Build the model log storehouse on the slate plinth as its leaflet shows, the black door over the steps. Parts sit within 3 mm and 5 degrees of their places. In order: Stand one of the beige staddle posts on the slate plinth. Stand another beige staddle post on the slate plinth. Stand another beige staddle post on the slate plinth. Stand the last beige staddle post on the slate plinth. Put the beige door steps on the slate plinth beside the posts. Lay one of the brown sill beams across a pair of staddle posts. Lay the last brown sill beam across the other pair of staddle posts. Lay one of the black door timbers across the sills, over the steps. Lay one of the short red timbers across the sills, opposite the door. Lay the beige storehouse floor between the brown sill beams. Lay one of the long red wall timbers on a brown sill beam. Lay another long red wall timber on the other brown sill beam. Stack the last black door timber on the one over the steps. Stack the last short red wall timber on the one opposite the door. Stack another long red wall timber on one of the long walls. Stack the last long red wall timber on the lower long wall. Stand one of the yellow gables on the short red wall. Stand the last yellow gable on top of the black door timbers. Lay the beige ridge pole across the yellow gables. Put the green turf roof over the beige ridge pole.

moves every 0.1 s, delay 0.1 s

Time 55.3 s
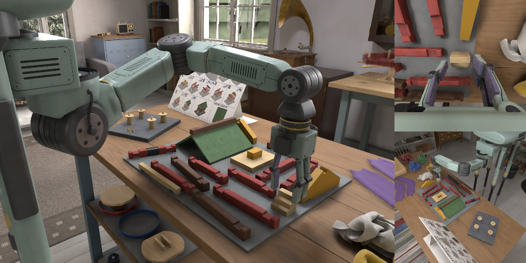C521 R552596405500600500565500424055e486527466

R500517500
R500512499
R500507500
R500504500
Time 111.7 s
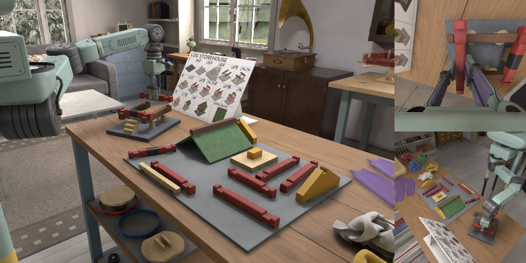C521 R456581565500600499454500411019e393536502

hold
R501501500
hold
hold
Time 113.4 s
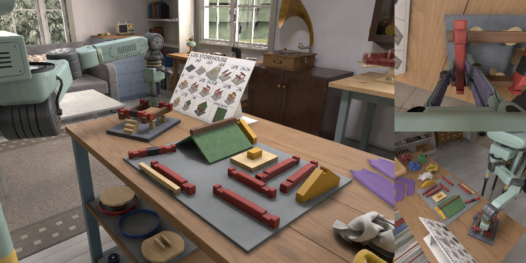C521 R455589565500600500455500411019e391539502

hold
hold
hold
hold
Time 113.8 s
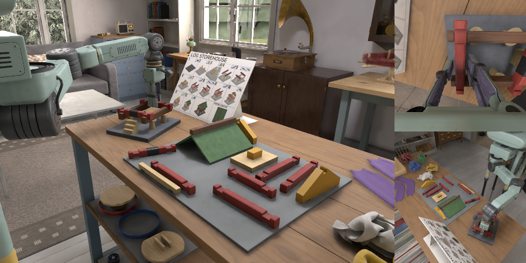C521 R455589565500600500456500410030e391539502

hold
R500491500
R501481499500500500510
R510477489500497500500
R519480478500493500500
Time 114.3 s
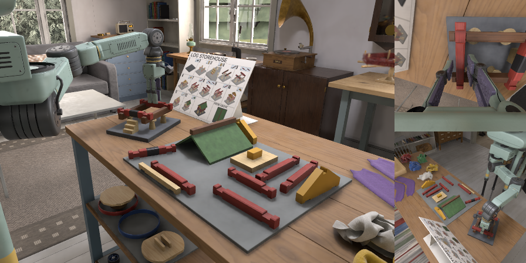C521 R456583565500600500457500410032e392537502

R527487469500490500500
R533496464499488500500
R536500461499487500500
R535500461500487500500
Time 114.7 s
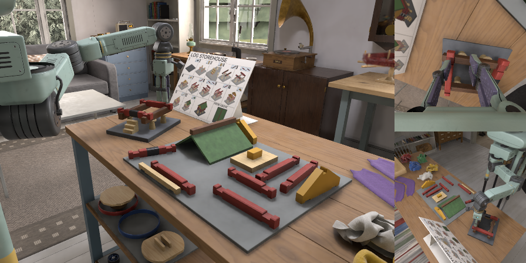C521 R469579550500600500471500404040e394534502

R535499461500487500500
R535499461499487500500
R535500460499487500500
R535500460500487500500
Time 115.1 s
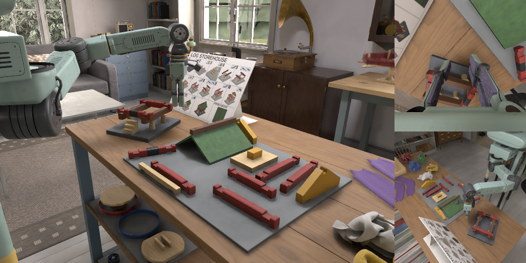C521 R484578533500600500491500400040e400532502

R535499462500487500500
R535499461499487499500
R535500461499487499500
R535499461500487500500e530499497
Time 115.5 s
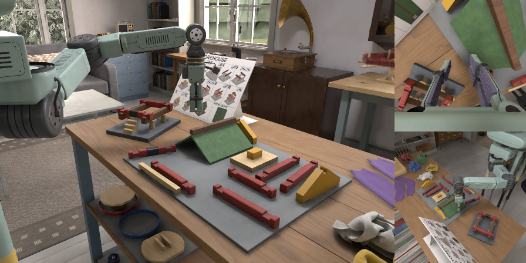C521 R500578516500600500511500401040e410529501

R535499461500487500500
R535500461500487500500
R535500461500487500500
R535500461500487499500
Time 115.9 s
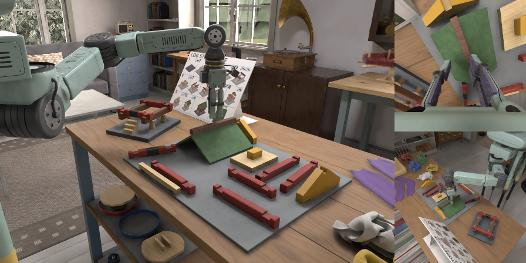C521 R516578498499600500531501405040e424528499

R534504461500487499500
R534509462499487500500
R534514463499487500500
R531517465500488499500
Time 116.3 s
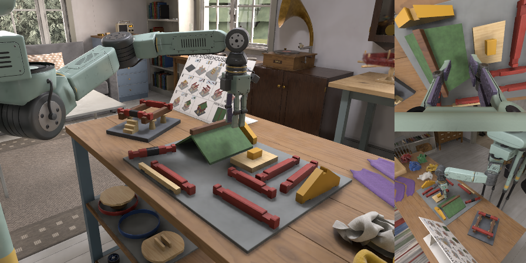C521 R531581481499600500550500413040e440527494

R527516469501490499500
R523514475500492499500
R517512481500494499500
R510510488500496500500
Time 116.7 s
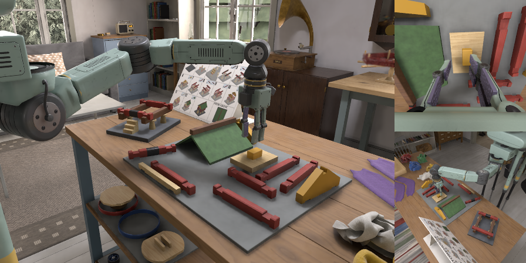C521 R542588469500600500562500421040e453530488

R506509493
R502507498
R500504500500500499500
R500502500
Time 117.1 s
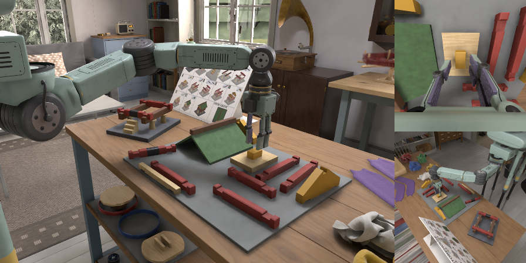C521 R544591466499600500564500423040e457531486

hold
hold
hold
R500507500
R500515499
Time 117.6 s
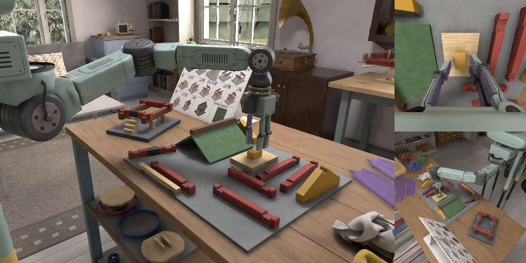C521 R544591466500600500564500423040e456532486

R500517499
R500514500
R499510500
R500506500
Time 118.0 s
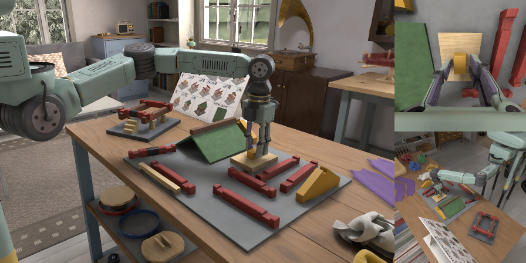C521 R544598466500600500564500423040e457535487

R500503500
R500501500
hold
R500500500500500500474
hold
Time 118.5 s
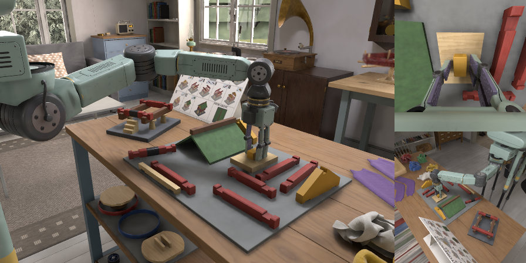C521 R544600466500600500564500423040e457535487

hold
hold
hold
hold
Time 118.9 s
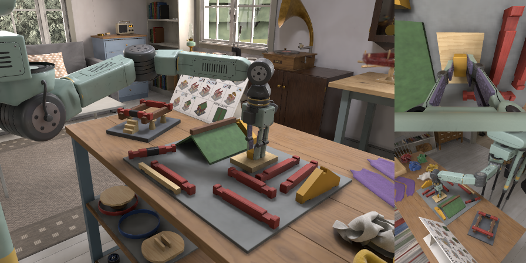C521 R544600466500600500564500423026e457535487

hold
hold
R500498500
R500490500
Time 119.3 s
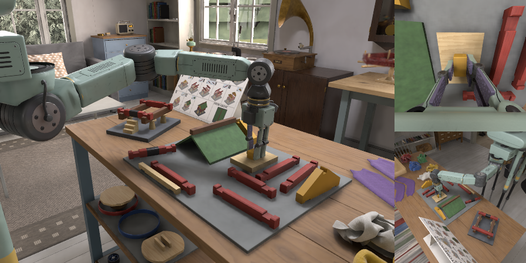C521 R544600466500600500564500423025e457535487

R500482500
R500479500
R500480500
R501485500
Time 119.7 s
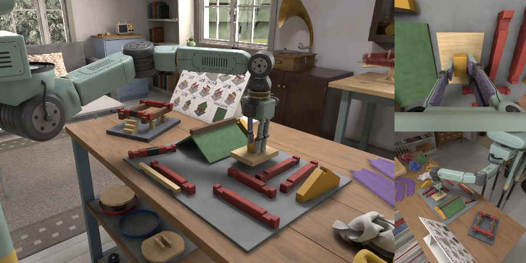C521 R544593466500600500564500423025e456532487

R500490500
R500496500
R500498500
hold
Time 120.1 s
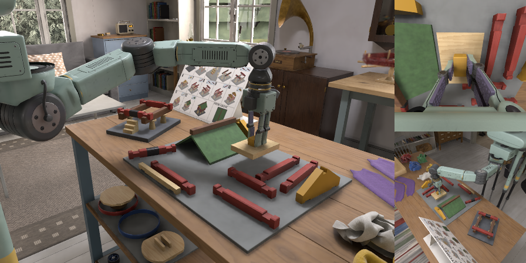C521 R544589466500600500564500423025e456530486

hold
hold
R494495505500499500500
R487488511
R479480519500498500500
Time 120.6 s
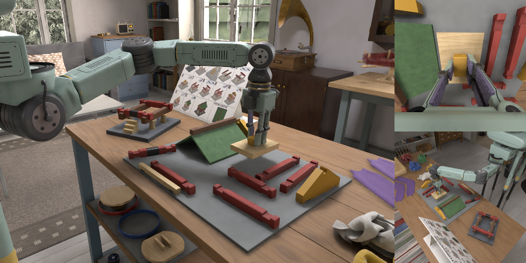C521 R544588467500600500564500423025e455530486

R473476524499496500500
R467474528499495500500
R465475529500496501500
R463482532500496501500
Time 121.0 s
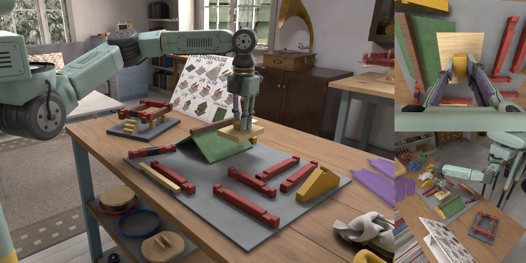C521 R532578476501600500568499427025e443524492

R463490533500495501500
R462496534500495501500
R460498535500495501500
R459500535500495500500e459503508
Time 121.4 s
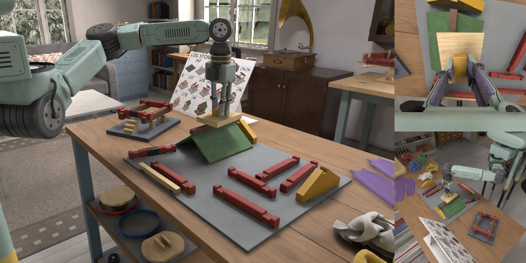C521 R516573491500600500573500431025e426521497

R460500534500495500500e462505506
R461500534500495501500
R460500535500495501500
R460500534500495500500
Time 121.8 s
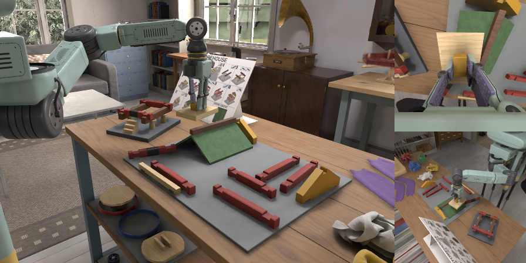C521 R498573506500600500578500437025e408523499

R461500533500495500500
R460500535500495501500
R460500535500495501500
R461500534500495500500
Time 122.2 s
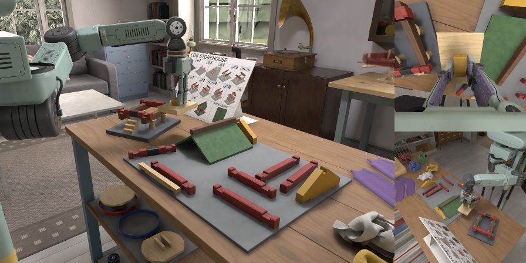C521 R480573521500600500583500444025e393524499

R460500534500495500500
R461499534500495500500
R463500533501495501500
R466500530501496501500
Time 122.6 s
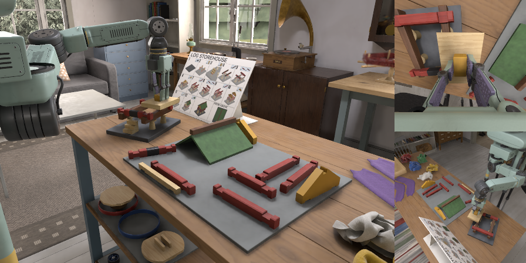C521 R462573536501600499586499450025e382525497

R472500524500497500500
R478502518500497500500
R486504512
R492505507
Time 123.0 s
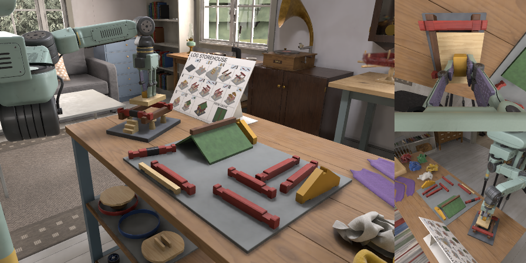C521 R450573547500600499589499455025e377527496

R497505503501499500500
R499504501
hold
hold
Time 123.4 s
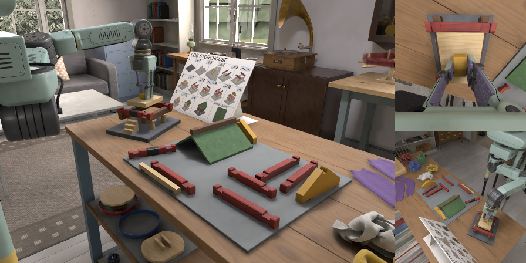C521 R447575549500600500590500456025e376528495

R500500500
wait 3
R500506499
R499513499500501500500
R499515500
